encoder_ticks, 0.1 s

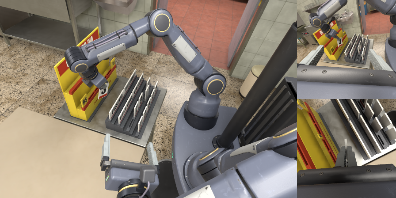R joints -13 51 15 66 -45 99 -18, 523 -139 217, -19 -42 -89, -82 57 -10, 4. L joints 40 -2 3 117 55 93 31, 336 211 367, 25 -95 -19, -92 -16 -37, 110. Torso joints 542. Base. Camera 287 468 829, 3 -68 -73, -99 -13 8
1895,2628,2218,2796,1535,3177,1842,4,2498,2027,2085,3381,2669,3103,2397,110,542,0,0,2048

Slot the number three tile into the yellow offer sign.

1881,2677,2212,2743,1462,3206,1675,0,2498,2027,2085,3381,2668,3103,2397,110,542,0,0,2048
